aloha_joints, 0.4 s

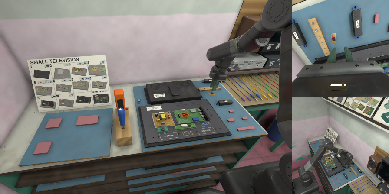R joints 1 52 73 0 55 98, 632 -73 86, -1 1 -100, -99 17 1, 26. Torso joints 474. Base. Camera -12 459 637, 74 -12 -66, -16 -99 0
[0.015, 0.907, 1.277, 0.007, 0.963, 1.718, 0.23, 0.474, 0.000, 0.000, 0.000]

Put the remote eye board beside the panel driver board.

[0.056, 0.992, 1.197, -0.001, 0.949, 1.698, 0.23, 0.474, 0.000, 0.000, 0.000]
